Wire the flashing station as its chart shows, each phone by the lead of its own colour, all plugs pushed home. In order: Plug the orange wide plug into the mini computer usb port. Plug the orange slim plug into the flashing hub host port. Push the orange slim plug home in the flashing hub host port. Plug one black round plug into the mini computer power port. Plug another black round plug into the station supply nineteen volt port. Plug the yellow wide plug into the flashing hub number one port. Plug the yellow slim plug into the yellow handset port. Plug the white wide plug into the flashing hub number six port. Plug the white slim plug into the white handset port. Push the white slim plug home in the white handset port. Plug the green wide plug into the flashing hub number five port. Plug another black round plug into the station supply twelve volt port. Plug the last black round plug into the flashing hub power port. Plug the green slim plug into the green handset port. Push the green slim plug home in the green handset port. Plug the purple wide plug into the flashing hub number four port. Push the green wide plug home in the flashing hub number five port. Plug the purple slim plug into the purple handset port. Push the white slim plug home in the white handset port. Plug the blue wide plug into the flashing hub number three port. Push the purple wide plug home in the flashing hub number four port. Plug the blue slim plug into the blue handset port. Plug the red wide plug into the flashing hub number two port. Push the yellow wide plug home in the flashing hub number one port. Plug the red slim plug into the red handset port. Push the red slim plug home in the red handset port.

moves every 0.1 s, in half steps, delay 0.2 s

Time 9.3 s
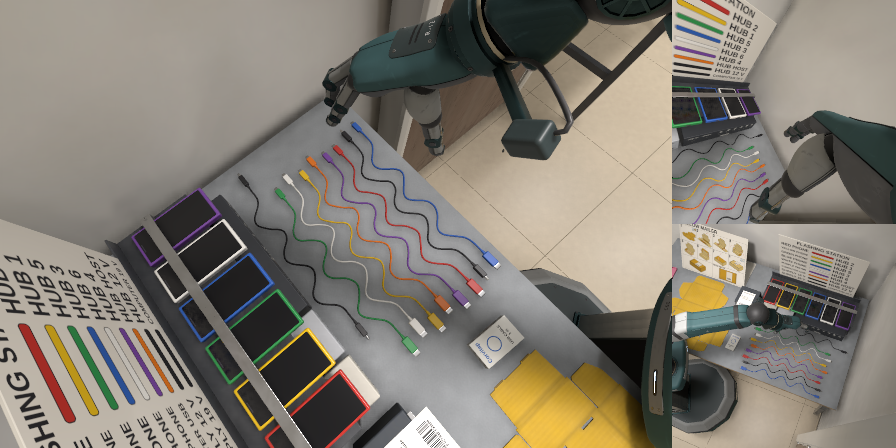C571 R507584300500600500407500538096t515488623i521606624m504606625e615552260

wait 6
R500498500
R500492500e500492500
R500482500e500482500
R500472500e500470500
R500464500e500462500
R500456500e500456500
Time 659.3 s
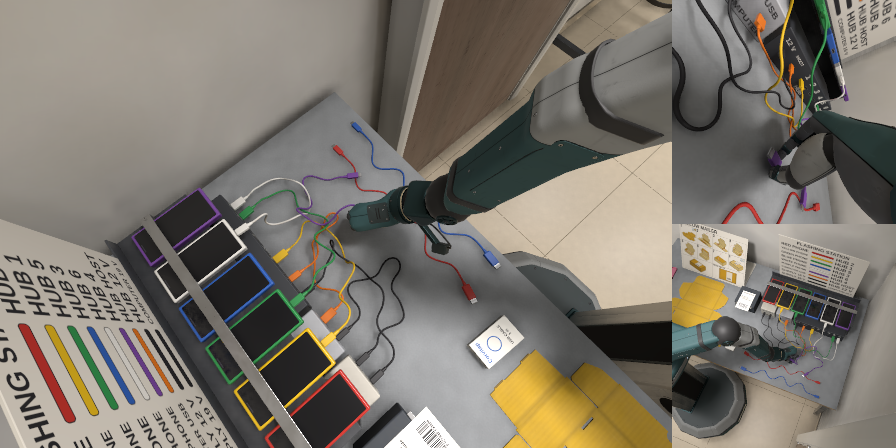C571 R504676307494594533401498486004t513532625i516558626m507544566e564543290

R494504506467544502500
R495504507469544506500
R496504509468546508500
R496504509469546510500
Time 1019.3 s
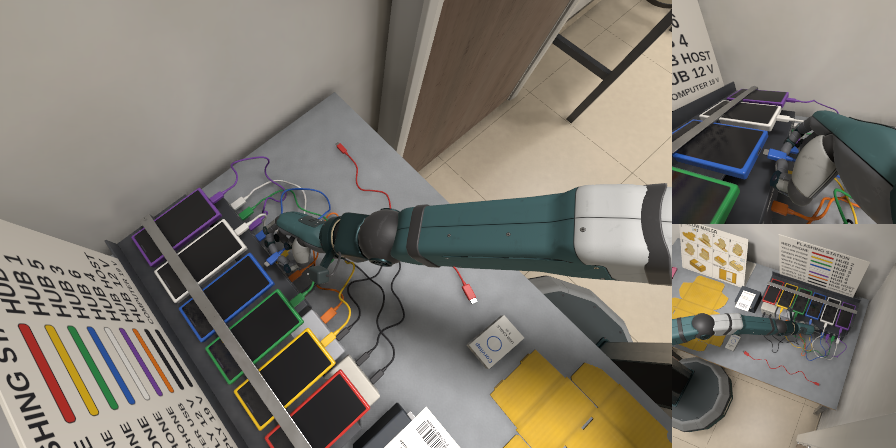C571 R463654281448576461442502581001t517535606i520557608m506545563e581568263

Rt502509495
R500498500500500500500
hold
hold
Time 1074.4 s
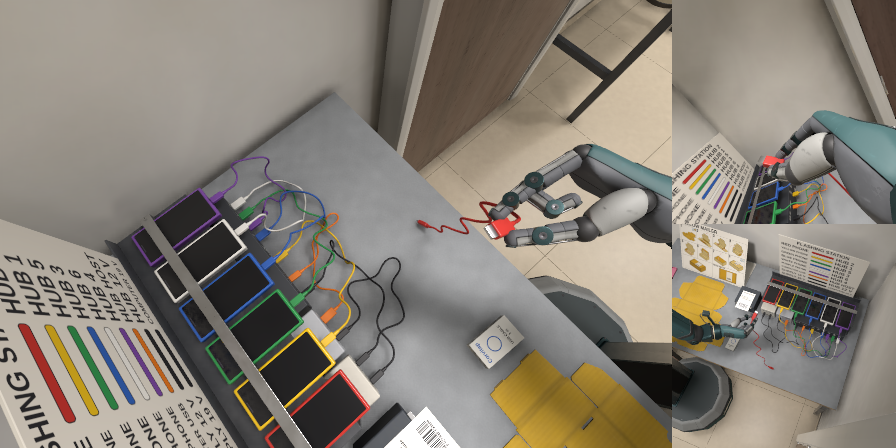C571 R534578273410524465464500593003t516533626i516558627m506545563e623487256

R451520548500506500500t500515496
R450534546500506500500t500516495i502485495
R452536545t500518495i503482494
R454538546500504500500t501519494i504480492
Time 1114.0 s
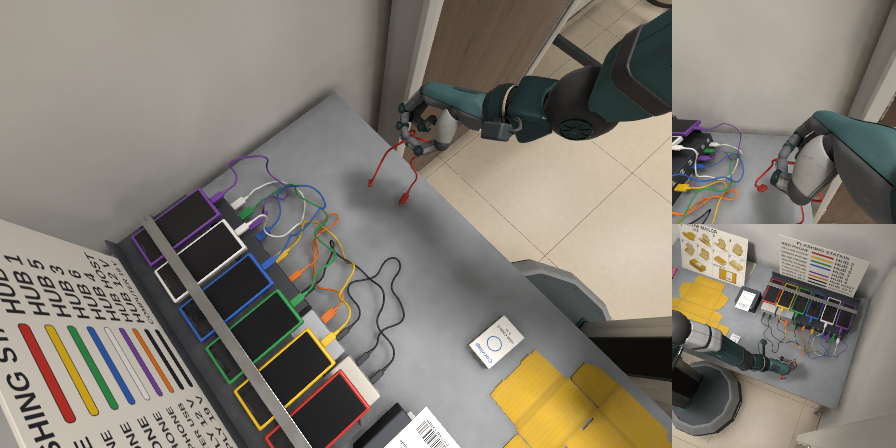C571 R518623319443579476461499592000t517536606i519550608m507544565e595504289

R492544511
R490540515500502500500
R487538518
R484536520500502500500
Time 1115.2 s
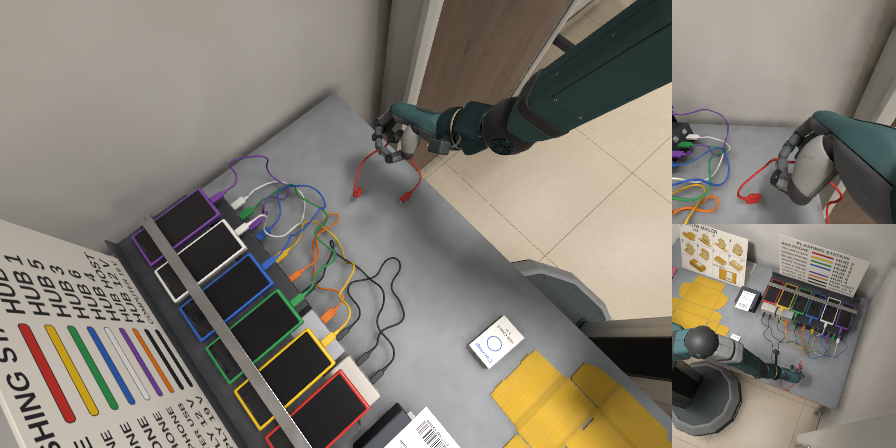C571 R509646330443579478464500593000t517536606i519550608m507544566e584525297

R479532528500502500500
R479532525500502500500
R481532524
R480534522500502500500i501495497
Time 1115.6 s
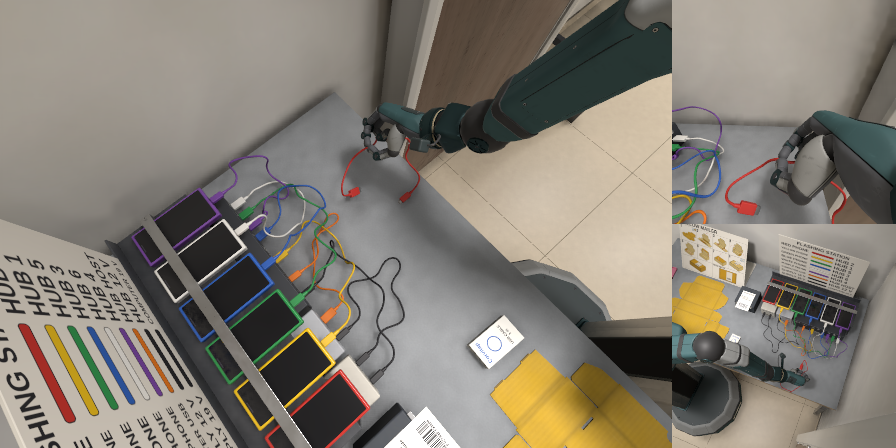C571 R505652334443579479465500594000t517536606i519550608m507544566e581534300

R479534523
R479534525500502500500
R479532525501502502500
R479532525t501504498
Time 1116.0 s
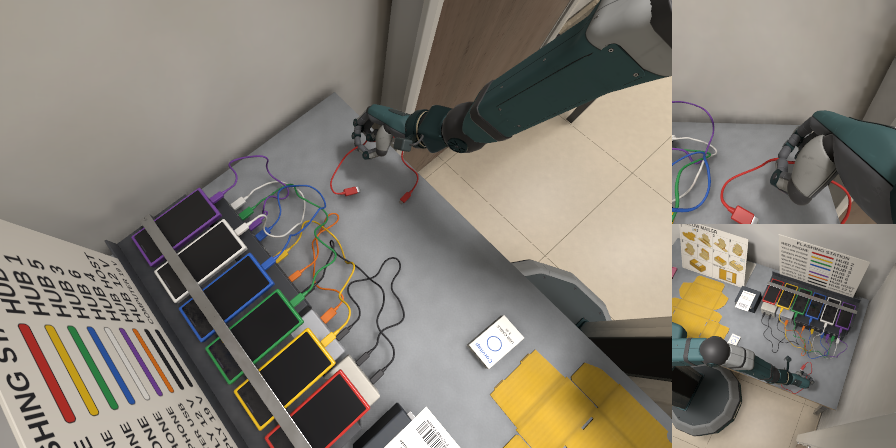C571 R500660339443579479466500594000t517536606i519550608m507544566e580543302

R480530522
R488520516500502500500
Rm500500499
Rt501503499
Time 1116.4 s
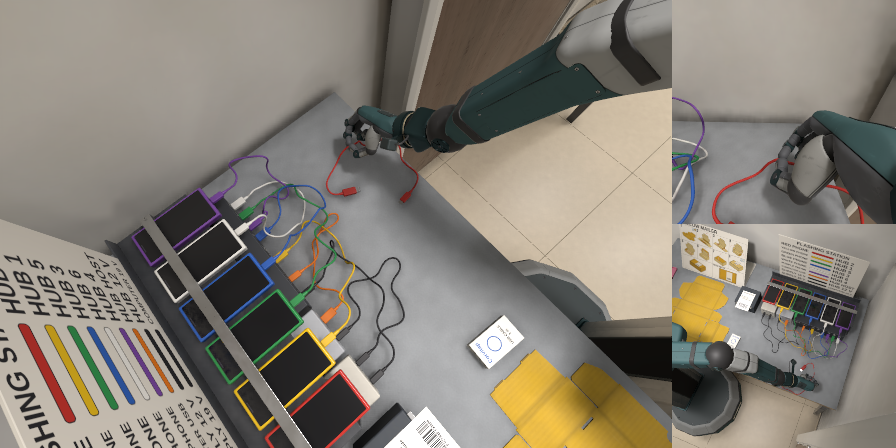C571 R496666343442579480466500594000t517536606i520550608m507544566e579552303

Rm500499500
Rm500500501
hold
hold
R516496496
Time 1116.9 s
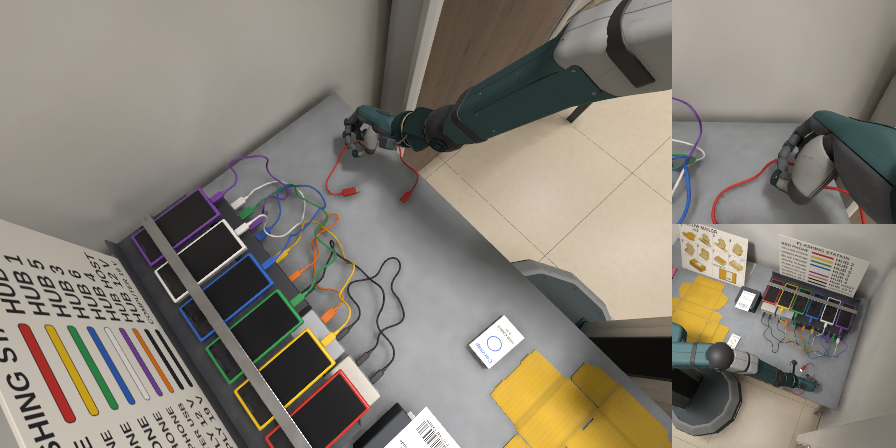C571 R495667344442579480467500594000t517536606i520550608m507544565e579553304

R532494492500502500500
R541492491
R540492490500502500500
R538496486
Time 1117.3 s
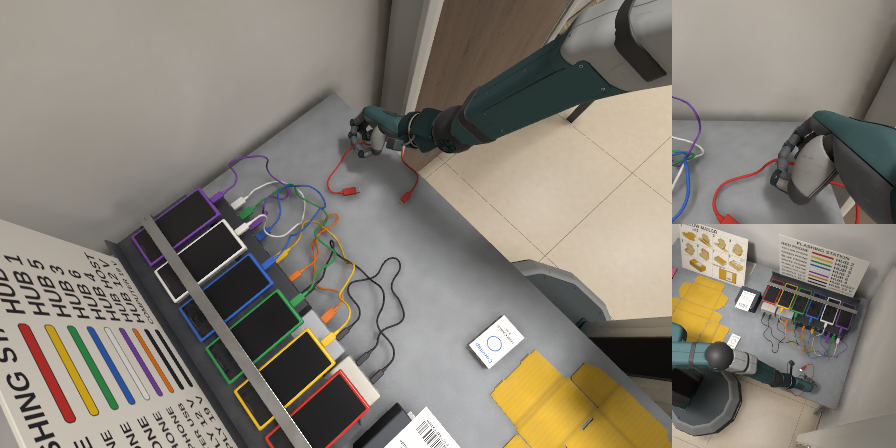C571 R499666343442579480468500595000t517536606i520550608m507544566e579551304

R536496482
R537496480
R535496476
R533500473
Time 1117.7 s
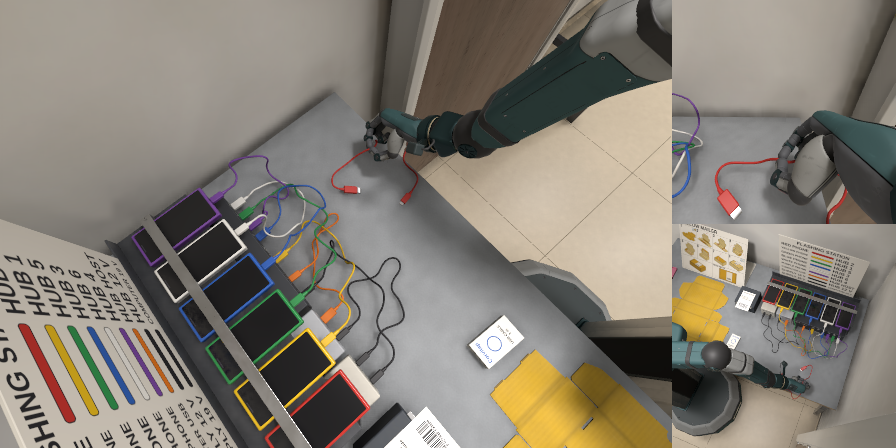C571 R507665340441579481468499595000t517536606i520550608m507544566e580546304

R530500472
R527502469500498500500
R523504467
R522506465500496500500
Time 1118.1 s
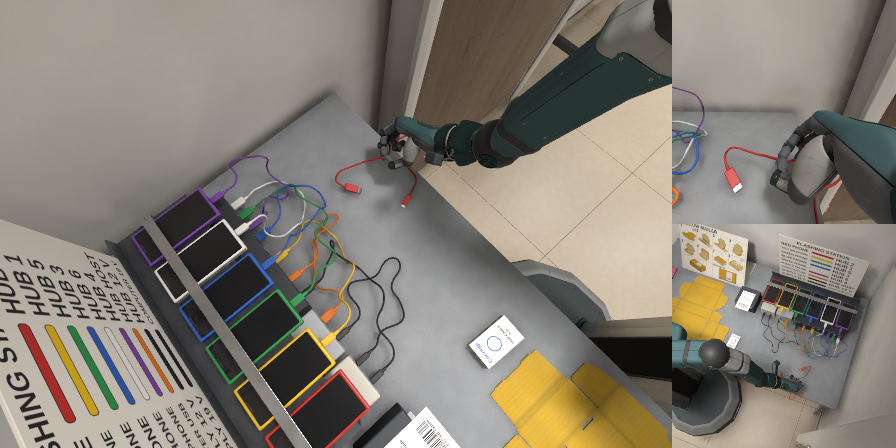C571 R514664335441579481468499595000t517536606i520550608m507544566e581542304

R520506466
R513504477
R504500491
hold
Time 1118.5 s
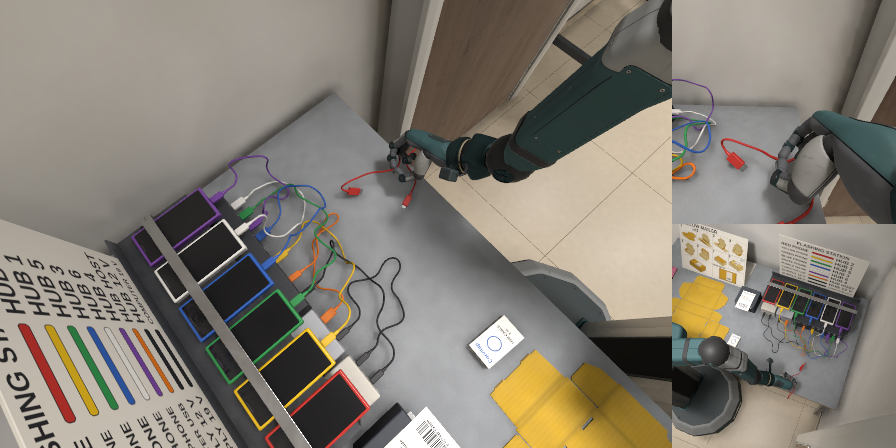C571 R519666328442579479466499594000t517536606i520550608m507544566e580541302

hold
hold
R500500500500500500500
hold
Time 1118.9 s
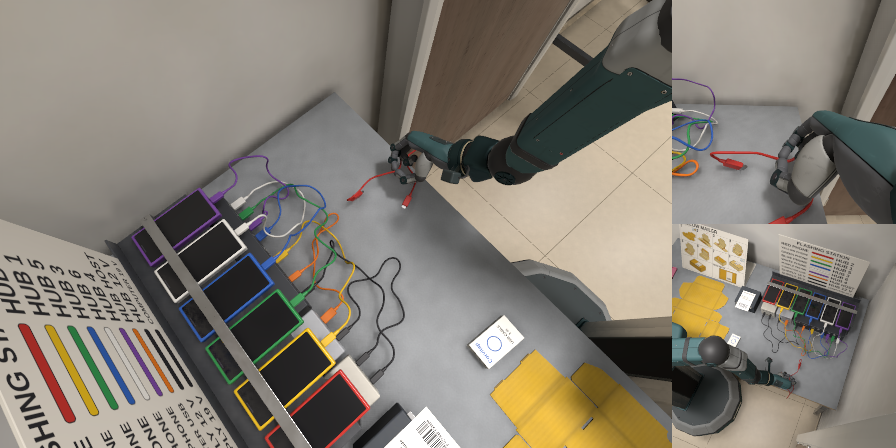C571 R519666328442579479466500594000t517536606i520550608m507544566e580541302

hold
hold
hold
hold
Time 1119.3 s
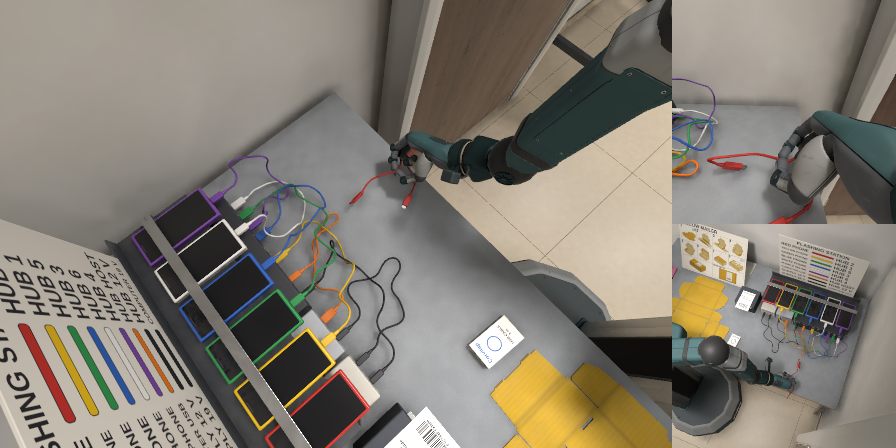C571 R519666328442579479466500594000t517536606i520550608m507544566e580541302

hold
hold
hold
hold
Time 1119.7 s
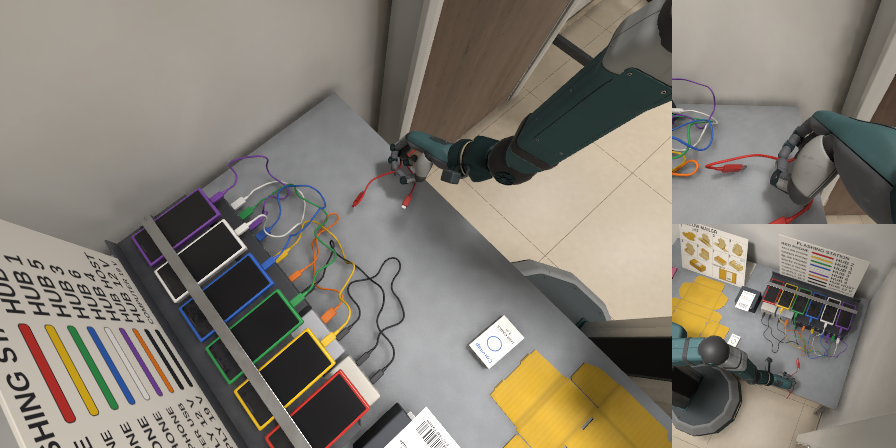C571 R519666328442579479466500594000t517536606i520550608m507544566e580541302

hold
hold
hold
R499482494
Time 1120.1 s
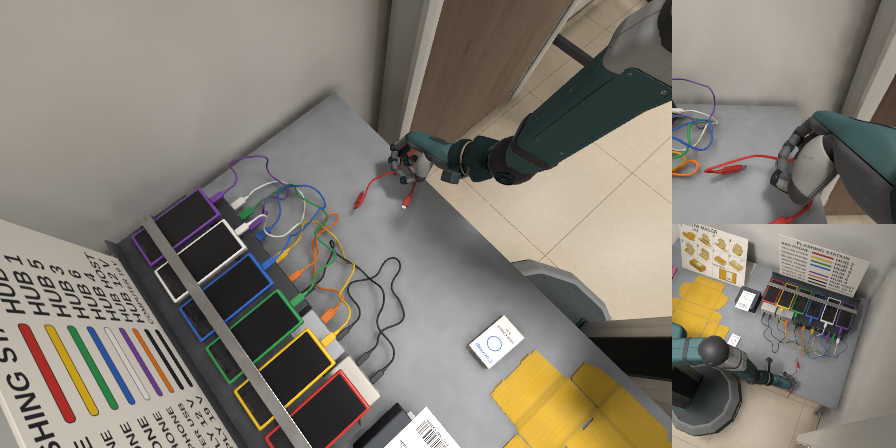C571 R519666328442579479466500594000t517536606i520550608m507544566e580541302

R500464488500498500500
R499454485
R499456485500496500500
R498456483
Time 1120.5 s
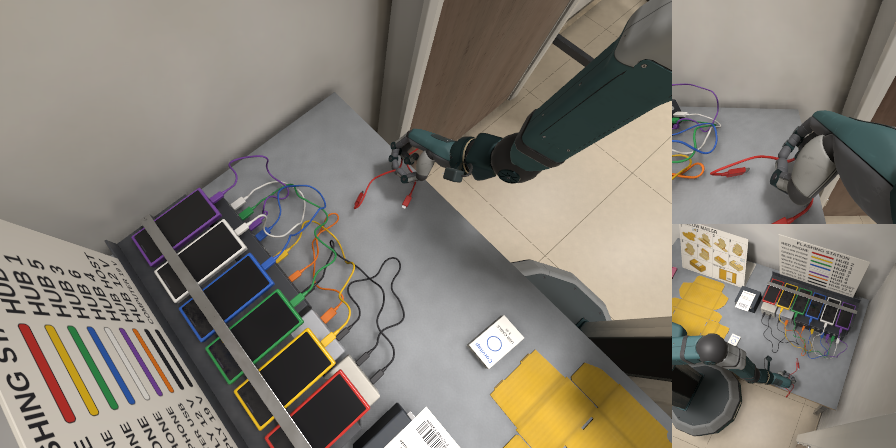C571 R519661327442579479465500594000t517536606i520550608m507544566e580538301

R499456482
R499456482500496500500
R500458479
R501460477500496500500
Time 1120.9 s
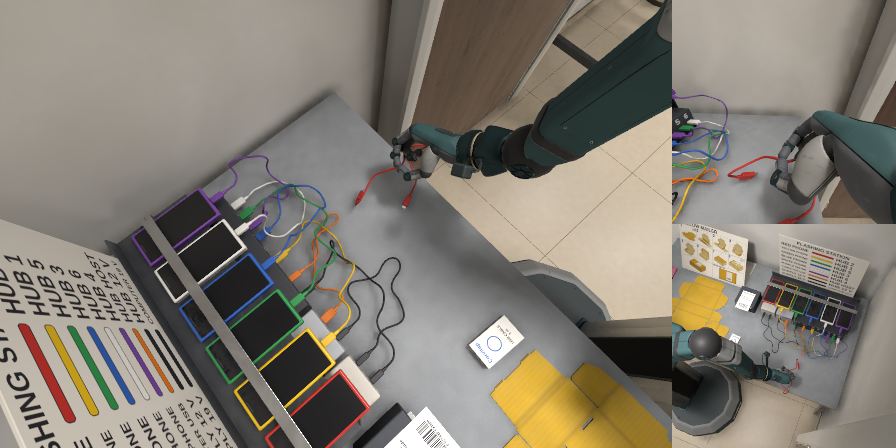C571 R519652323442579478464500593000t517536606i520550608m507544566e582529298

R502460474500496500500
R503460473500496500500
R503460473500496500500
R502462471500496500500
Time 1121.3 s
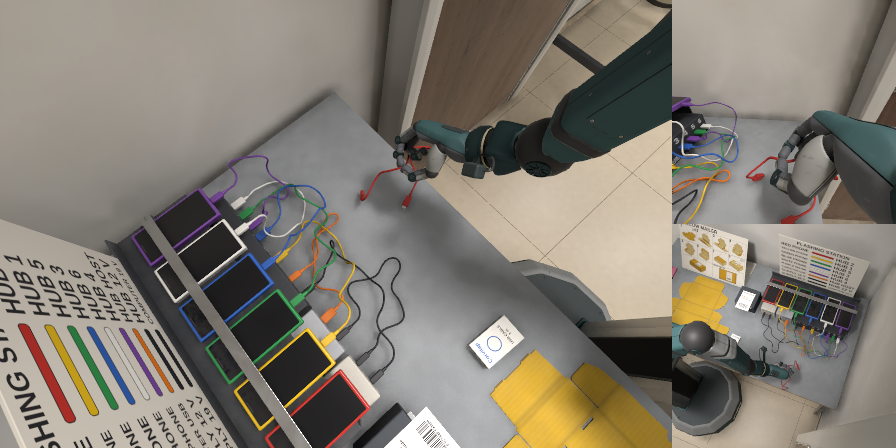C571 R519644319443579476461499592000t517536606i520550608m507544566e585521295

R504464470499494498500
R507466467499494498500
R510468465500494500500
R514472463
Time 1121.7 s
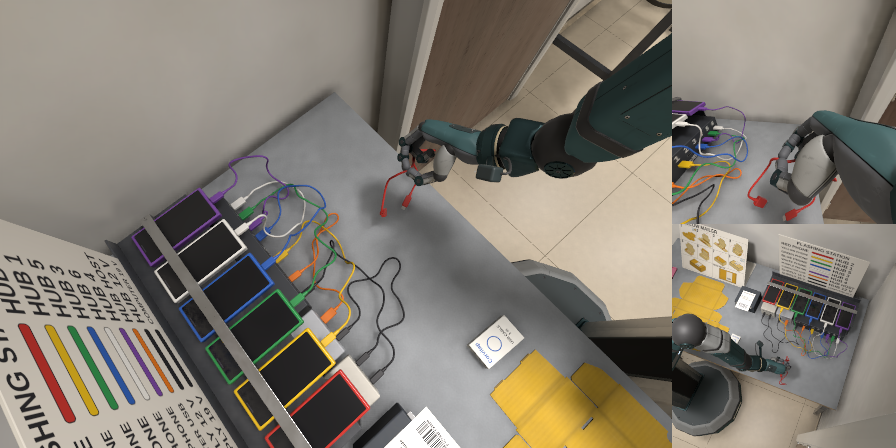C571 R520636313444579474458500591000t517536606i520550608m507544566e588514291

R515476465500494500500
R510486476
hold
hold
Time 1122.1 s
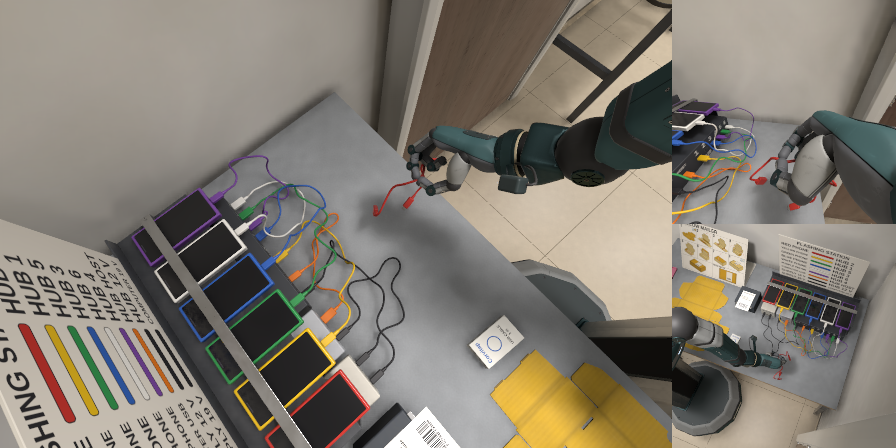C571 R523630306445579473454499589000t517536606i520550608m507544566e591507286

R497500499
hold
hold
hold
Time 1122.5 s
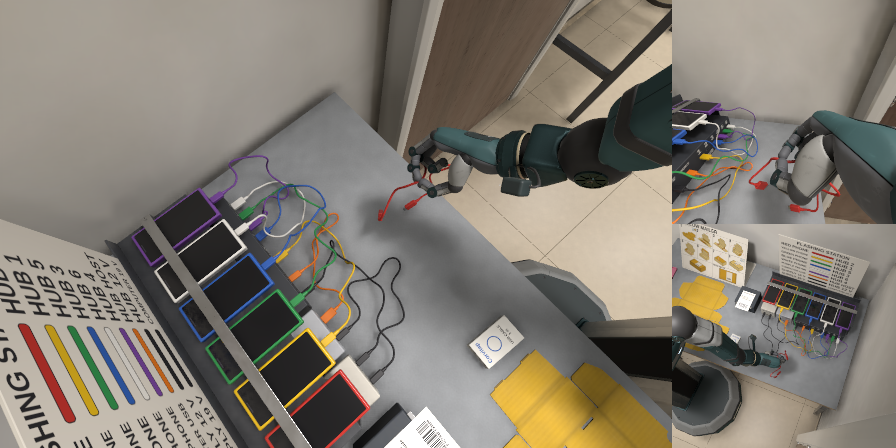C571 R523630306445579472454499589000t517536606i520550608m507544566e591507286

hold
hold
hold
hold
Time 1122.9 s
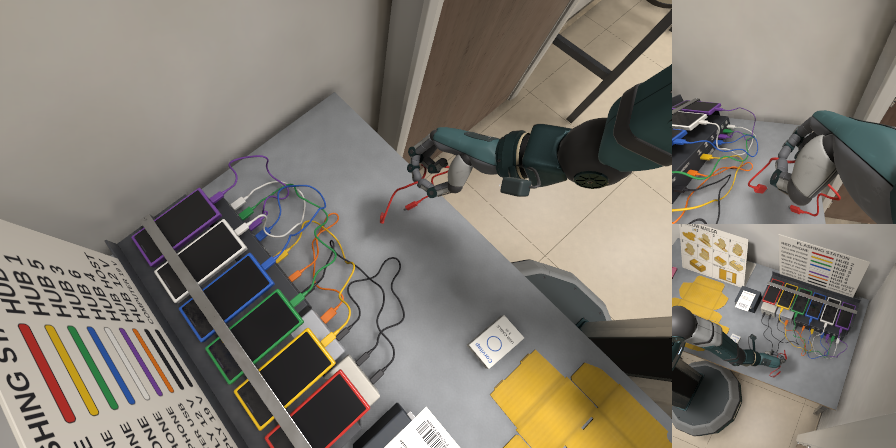C571 R523630306445579472454499589000t517536606i520550608m507544566e591507286

hold
hold
hold
hold
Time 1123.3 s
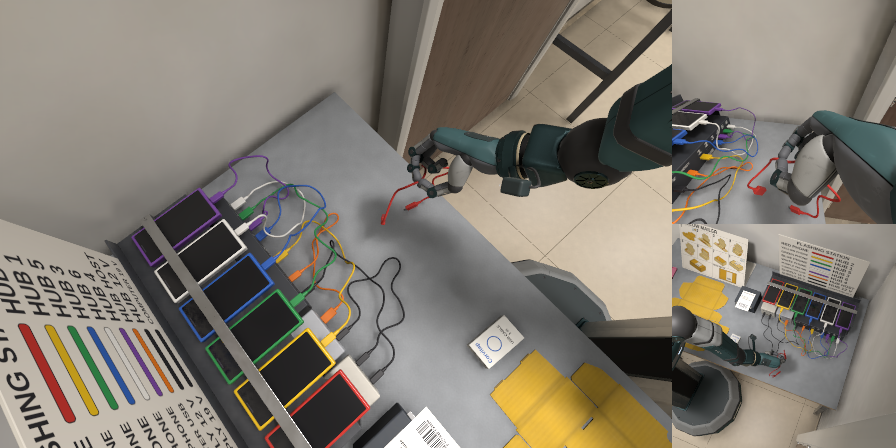C571 R523630306445579472454499589000t517536606i520550608m507544566e591507286

hold
hold
R497512504
R492526507
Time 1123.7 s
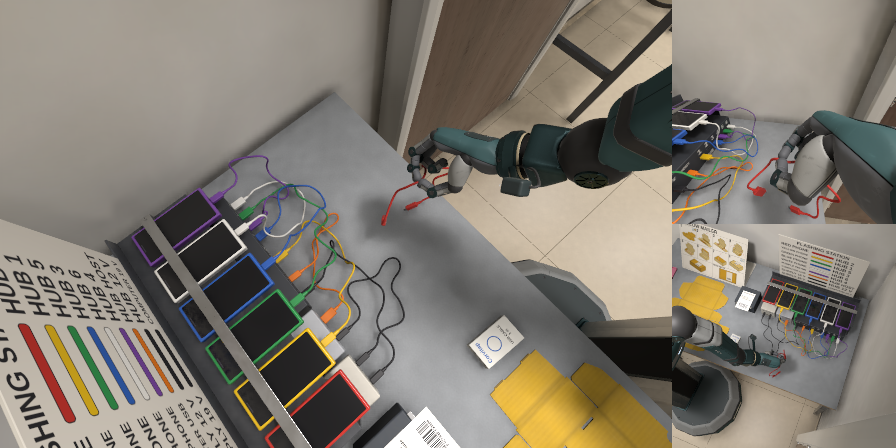C571 R523630306445579472454499589000t517536606i520550608m507544566e591507286

R490534510500502500500
R488532511
R485528515
R482524521500502500500
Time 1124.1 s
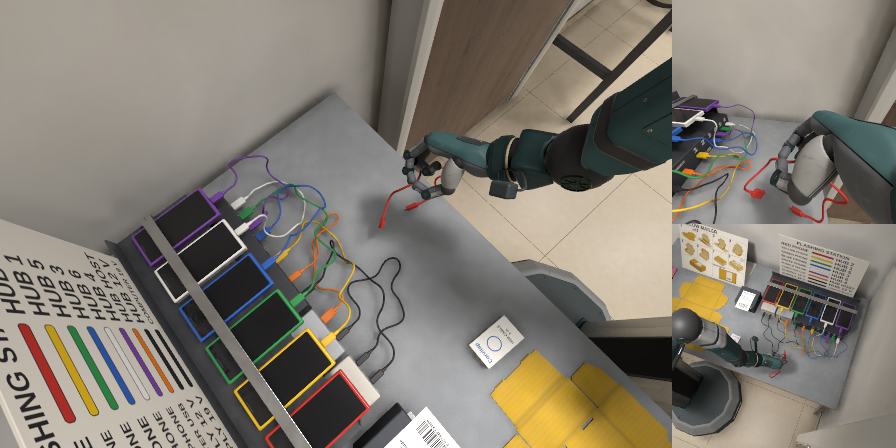C571 R521635307445579472455500589000t517536606i520550608m507544566e588511287

R477520529500504500500
R474514532500504500500
R474512535500504500500
R472512536500504500500
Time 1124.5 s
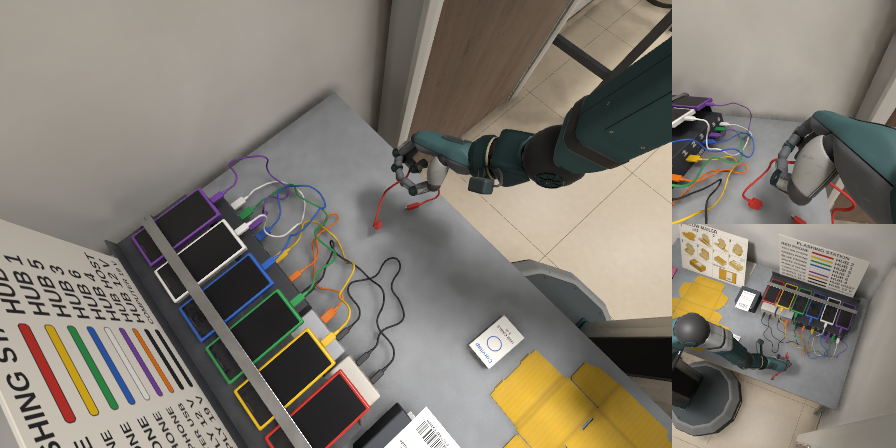C571 R517640311445579473456500590000t517536606i520550608m507544566e585516289

R472516536500504500500
R472516536501504502500
R471520539500504500500
R469522540500504500500
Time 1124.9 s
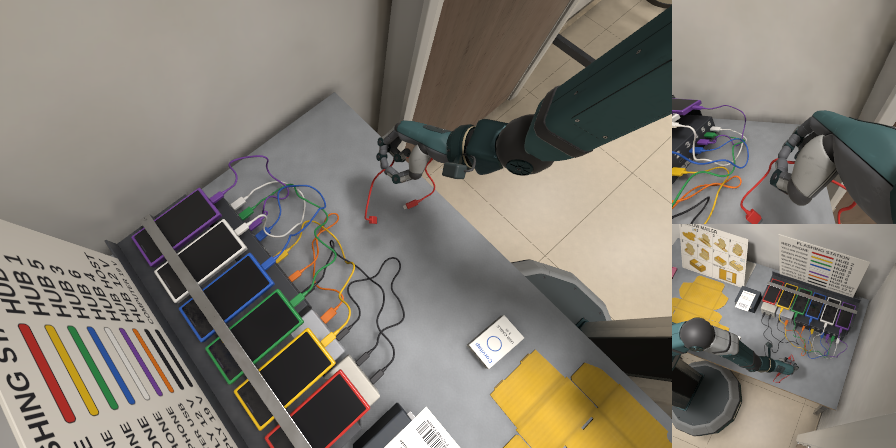C571 R511643318444579474459500591000t517536606i520550608m507544566e584521292

R469526542500504500500
R470528541t501504498i501495496m500500499
R470530541500504500500t501505498i501494496m500500498
R469530540t501506497
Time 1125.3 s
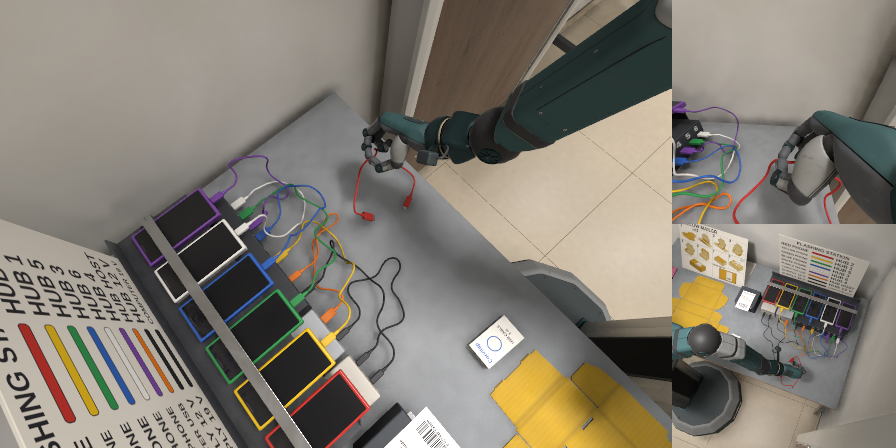C571 R504648326443579476461500592000t517536606i520550608m507544566e581528296

R469532540501504502500i502493495m500501498
R471532539t501507497
R473536538
R475536537500502500500
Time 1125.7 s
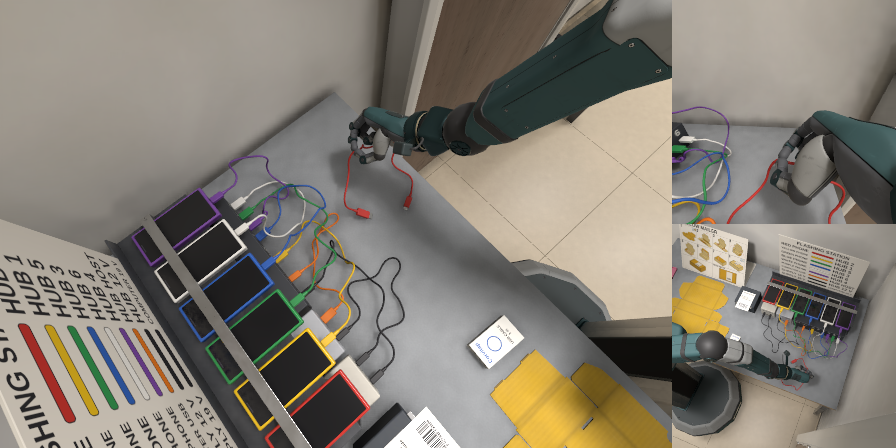C571 R498655334443579477463500593000t517536606i519549608m507545564e579537299

R476538536500504500500
R475538534
R476538531m500500499
R480534529501502502500
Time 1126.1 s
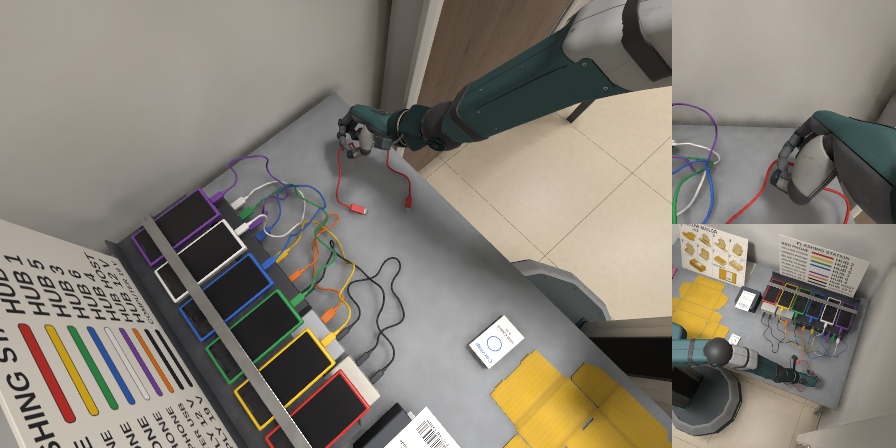C571 R493661340443579478464500593000t517537606i519549608m507545563e578549301

R482532526
R484532525500502500500
R483532523500502500500t501506497
R485528522t501507497
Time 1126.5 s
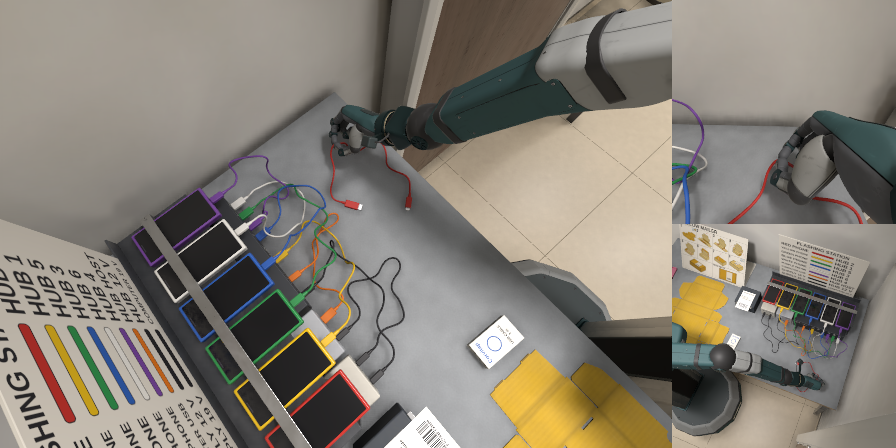C571 R487669346442579479466500594000t517537606i519549608m507545562e578560303

R492518514
R499506507t500505498i501494496
Rt501503498i501496497m500500501
Rm500499502
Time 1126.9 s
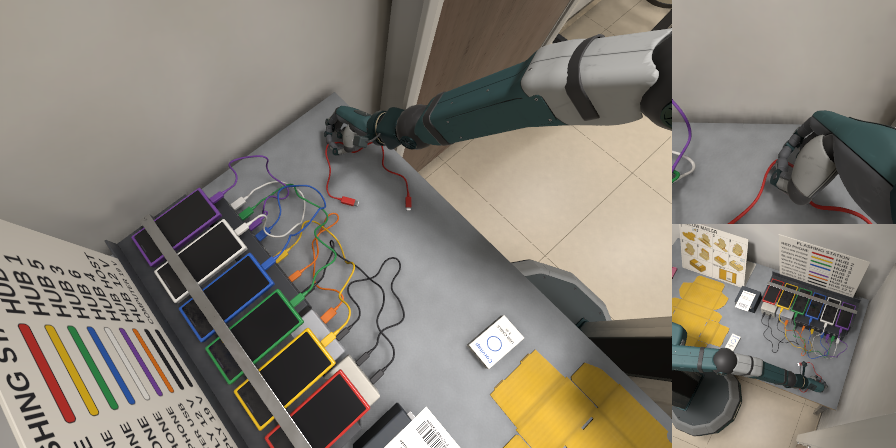C571 R485674350442579479466500594000t517537606i519550608m507545562e579570303

Rm500499503
hold
Rt500504499
R499500503
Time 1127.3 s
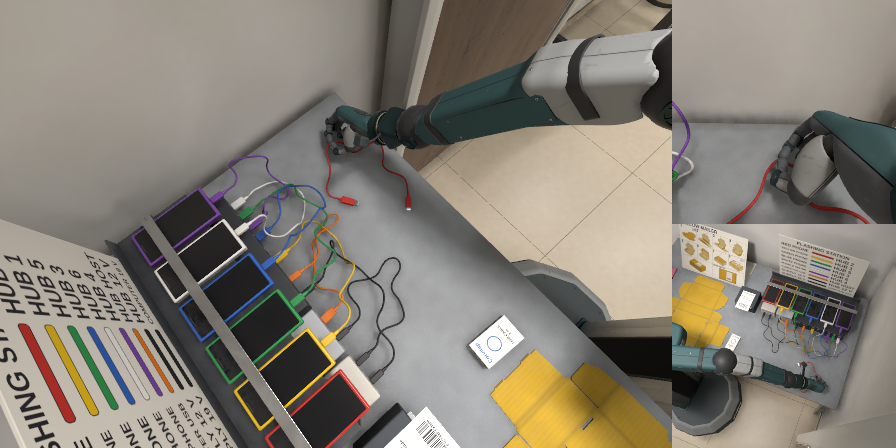C571 R485674350442579480467500594000t518536606i520549608m507544565e579570303

Rm500500501
hold
hold
hold
R499508507500502500500
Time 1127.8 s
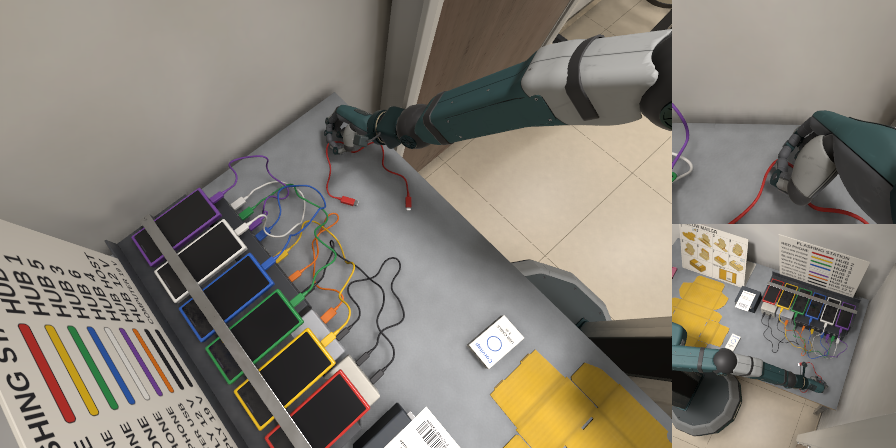C571 R485674350442579480467500594000t517536606i519550608m507544566e579571303

R501514513
R500520516500502500500
R498518517500502500500
R499518514
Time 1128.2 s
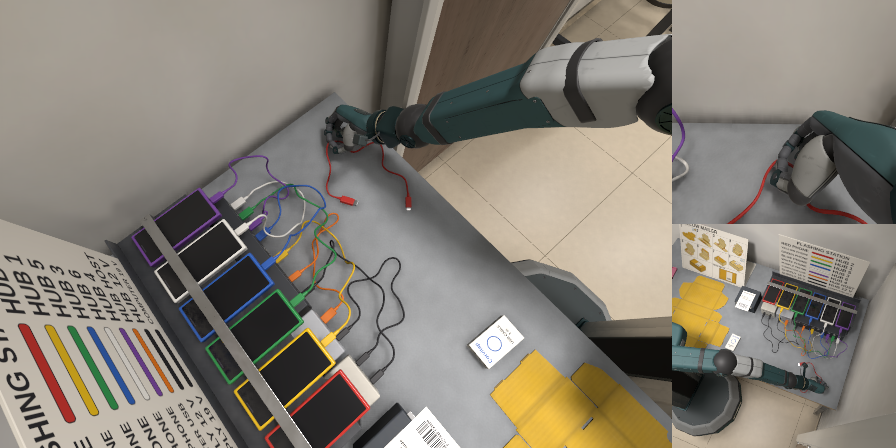C571 R485676351442579480467500594000t517536606i519550608m507544566e579573304

R500514512
R502512508500502500500
R502510508
R501506506t500499500i500502499m500500502
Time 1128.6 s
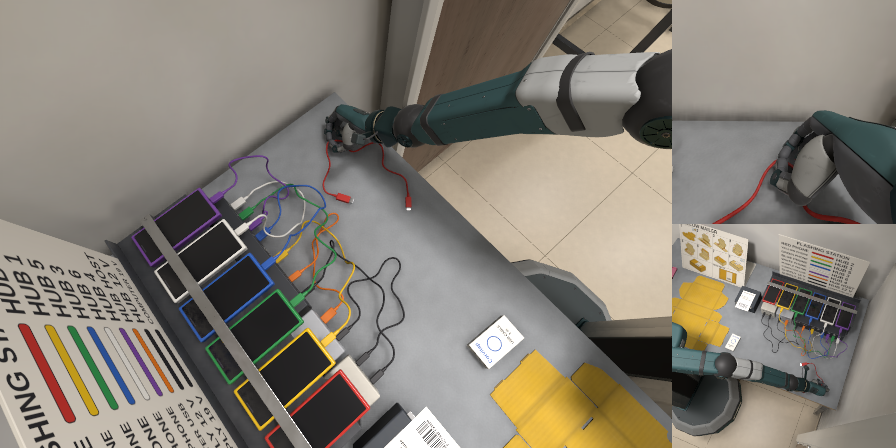C571 R484679354442579481468500595000t518536606i519550608m507544566e581579304

Rt499490500i498515500m500499505
Rt499487499i498520499m500500505
Rt499486501i497521500m499501504
R500500500t499490502m499500504
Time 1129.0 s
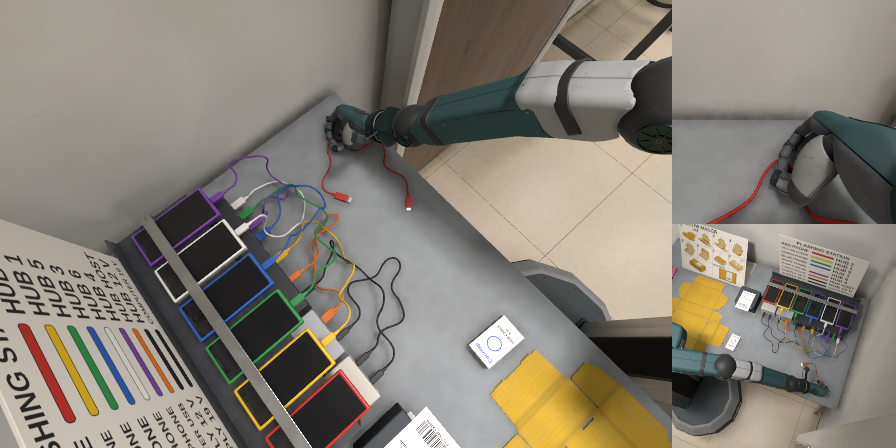C571 R484681355442579481469500595000t517535606i519553608m507544568e581582304

Rt500494500
hold
hold
hold
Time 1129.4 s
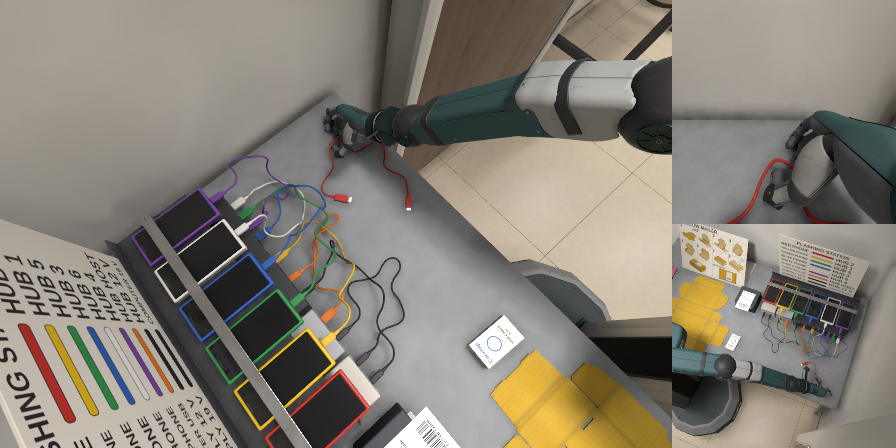C571 R484681355442579481469500595023t517520607i516574608m506544573e581582304

R500488500
R502476499
R503466496
R506464490
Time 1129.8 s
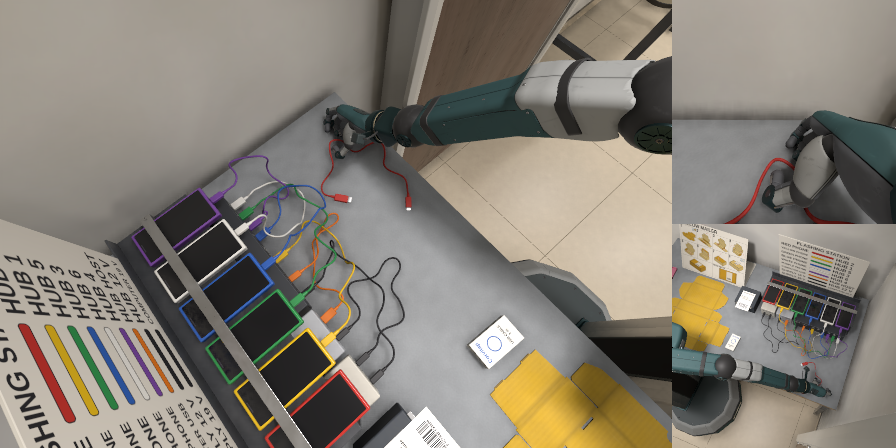C571 R484680355442579481469500595025t517519606i516574608m506544574e581581304

R509454479500498500500
R515446469
R516442464500496500500
R517446465
